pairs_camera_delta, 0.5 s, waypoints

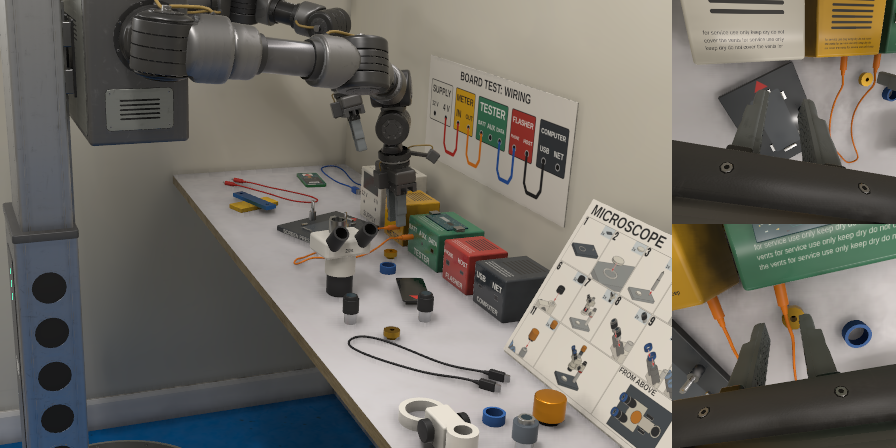R 132 -13 2072, 6 93 35, 37 31 -88, 29. L 58 -184 2240, 25 96 14, 10 11 -99, 29. Base. Camera 716, 3 -95 -31

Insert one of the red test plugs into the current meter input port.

R: position x=-8 y=-55 z=-1 rotation rx=+9.8 ry=-16.5 rz=+3.1 | L: position x=+0 y=-1 z=+0 rotation rx=-0.1 ry=+0.0 rz=+0.1 | base forward=+0 left=+0 turn_left=+0.0
